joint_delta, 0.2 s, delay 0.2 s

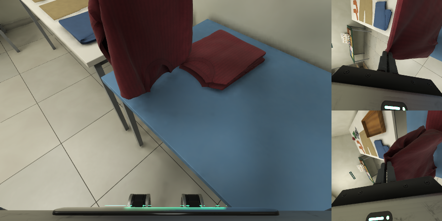R joints 109 22 -92 58 -71 54 82, 670 -56 1183, 56 53 -64, -47 -44 -77, 4. L joints 136 12 -115 94 -92 98 22, 501 121 1183, 55 53 -64, -47 -44 -77, 3. Torso joints 402. Base. Head 0 56. Camera 111 0 1263, 56 0 -83, 0 -100 0

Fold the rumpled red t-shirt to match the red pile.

R500501500501500499500496 L500500500501500500501497 B500500500
